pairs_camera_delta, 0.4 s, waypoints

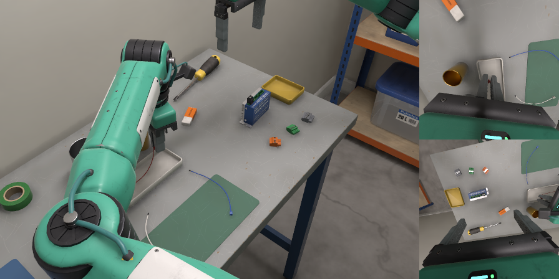R 65 -223 851, 0 72 69, -65 53 -55, 110. L -110 9 865, 1 72 69, 52 59 -62, 8. Camera 672, 0 -72 -69

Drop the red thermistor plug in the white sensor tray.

R: position x=+0 y=+0 z=+0 rotation rx=+0.1 ry=+0.0 rz=+0.0 | L: position x=+13 y=+29 z=+27 rotation rx=+0.3 ry=-1.1 rz=-1.1 grip=-8
